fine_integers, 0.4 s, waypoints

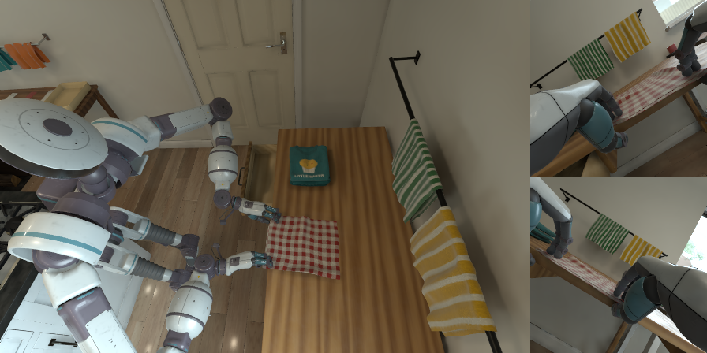R 602 -77 783, 72 9 -69, 69 7 72, 16, tips 21 42 152, 30 78 154, 6 78 154. L 611 127 781, 57 -6 -82, -82 7 -57, 41, tips 21 -29 153, 30 -90 155, 5 -91 155. Base. Camera 759 -404 1886, -15 57 -81, 99 9 -12
60169,-7717,78315,16671,18547,8063,1555,2131,4224,15223,2982,7799,15431,584,7838,15443,61129,12685,78088,-18013,19702,-6240,4073,2142,-2939,15289,2975,-9016,15464,545,-9087,15468,0,0,0

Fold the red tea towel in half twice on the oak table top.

60046,-7711,78155,16441,18271,8399,0,2233,5163,15032,2982,7099,15231,584,7438,15243,60698,12710,77817,-17583,19248,-6879,3172,2163,-3600,15246,2975,-8669,15445,567,-8659,15424,-9,-2,1
